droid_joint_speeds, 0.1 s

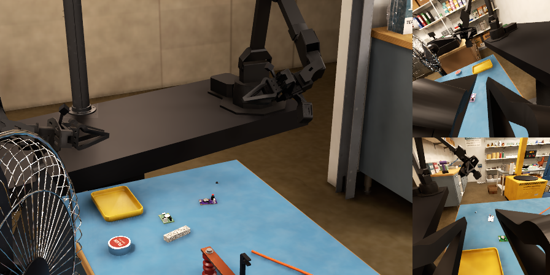R joints 17 1 137 105 61 30, 357 -199 192, 22 95 -21, 96 -18 19, 40. L joints 14 13 116 81 79 13, 372 191 196, -18 -95 -25, -74 30 -60, 14. Camera 1478 -709 698, -75 53 -39, 58 82 0

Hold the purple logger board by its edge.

[0.51, 0.32, -0.42, 0.19, -0.69, 0.32, 0.39, 0.26, 0.34, -0.62, -0.41, -0.20, -0.63, 0.79]
